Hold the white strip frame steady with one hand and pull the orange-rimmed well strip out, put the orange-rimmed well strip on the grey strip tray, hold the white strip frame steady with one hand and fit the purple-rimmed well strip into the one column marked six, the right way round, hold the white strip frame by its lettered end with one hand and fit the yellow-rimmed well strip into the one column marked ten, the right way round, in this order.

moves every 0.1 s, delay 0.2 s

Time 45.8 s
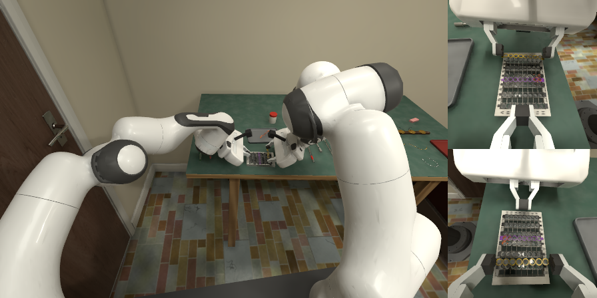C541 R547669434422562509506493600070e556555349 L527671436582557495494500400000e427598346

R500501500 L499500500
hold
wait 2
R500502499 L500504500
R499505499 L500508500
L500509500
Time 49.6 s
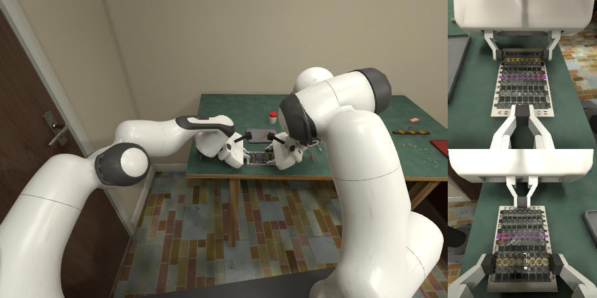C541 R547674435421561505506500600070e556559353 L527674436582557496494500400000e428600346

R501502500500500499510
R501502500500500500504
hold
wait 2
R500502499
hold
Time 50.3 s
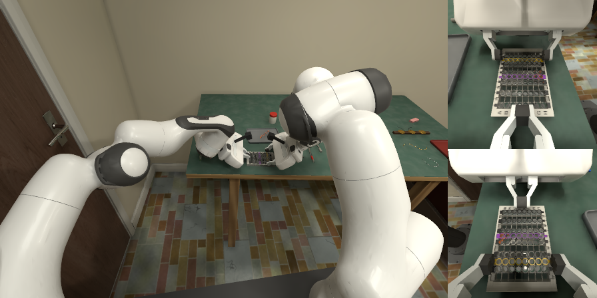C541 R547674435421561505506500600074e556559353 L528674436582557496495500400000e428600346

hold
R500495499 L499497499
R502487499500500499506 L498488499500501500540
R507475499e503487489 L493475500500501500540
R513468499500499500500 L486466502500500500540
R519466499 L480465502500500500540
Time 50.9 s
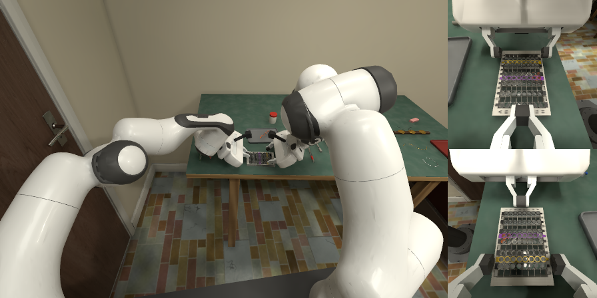C541 R548670435421562505506500600074e557557351 L527671436582557495494500400000e427599346

R522469499 L478469501500500501540
R518478499 L482479501500500501527
R512487500 L488487501
R505495500 L495496500499501500500
hold
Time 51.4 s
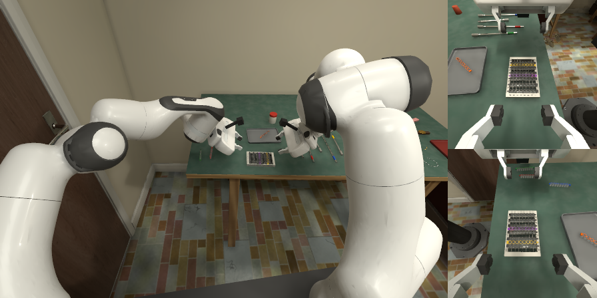C541 R558655434421562504505500600080e562549345 L517655437582558496495501400050e419584345

R500500500
hold
hold
hold
hold
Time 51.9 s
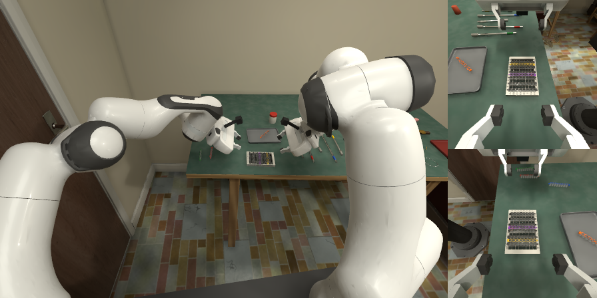C541 R559654434421562504505500600080e563549345 L516655437582557495494500400050e418583344

hold
hold
hold
hold
hold
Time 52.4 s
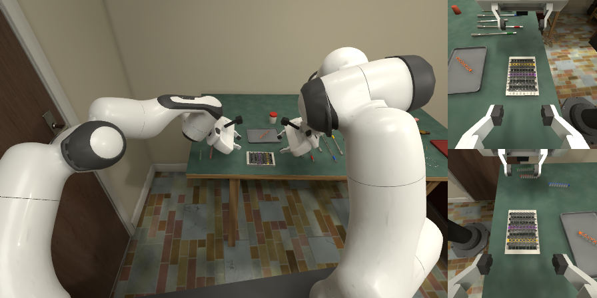C541 R559654434421562504505500600080e563549345 L516655437582557495494500400050e418583344

done
